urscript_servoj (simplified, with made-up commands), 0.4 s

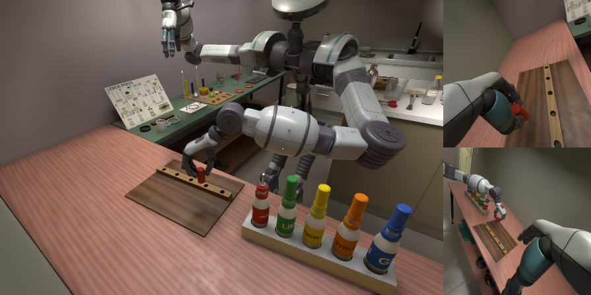R joints 96 72 -30 114 105 -95 2, 539 -364 516, 0 0 -100, 74 68 0, 119, tips 21 -14 152, 30 130 154, 6 130 155. L joints 87 43 -64 101 68 -66 10, 761 90 167, 0 0 -100, -72 69 0, 22, tips 21 -36 153, 34 -79 155, 9 -78 154. Torso joints 490. Base. Camera 1130 661 677, -55 -66 -52, -75 66 -4
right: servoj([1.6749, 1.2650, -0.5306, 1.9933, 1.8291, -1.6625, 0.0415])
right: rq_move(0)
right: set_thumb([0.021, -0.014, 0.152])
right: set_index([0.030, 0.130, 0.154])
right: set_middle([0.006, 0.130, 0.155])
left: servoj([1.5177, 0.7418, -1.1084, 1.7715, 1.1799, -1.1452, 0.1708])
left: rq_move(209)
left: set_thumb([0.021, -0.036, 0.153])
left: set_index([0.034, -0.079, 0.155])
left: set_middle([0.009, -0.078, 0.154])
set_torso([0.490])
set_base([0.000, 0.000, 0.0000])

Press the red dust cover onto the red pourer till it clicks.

right: servoj([1.6747, 1.2654, -0.5305, 1.9927, 1.8291, -1.6624, 0.0405])
left: servoj([1.5581, 0.8674, -1.0318, 1.8492, 1.2455, -1.2325, 0.2222])
left: rq_move(240)
left: set_thumb([0.022, -0.045, 0.151])
left: set_index([0.033, -0.074, 0.154])
left: set_middle([0.009, -0.074, 0.153])
